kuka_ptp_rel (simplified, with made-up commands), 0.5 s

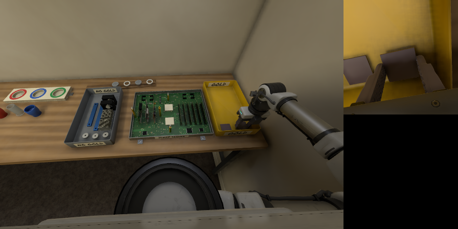R joints 100 98 -101 106 -85 77 3, 564 -365 851, 0 0 -100, 2 -100 0, 49. Torso joints 629. Base. Head -2 54. Camera 243 -3 1410, 58 -2 -81, -4 -100 0

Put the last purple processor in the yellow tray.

PTP_REL {A1 -0.15, A2 -0.65, A3 -0.75, A4 -0.38, A5 -0.47, A6 -0.51, A7 0.01}
GRIP(58.6)
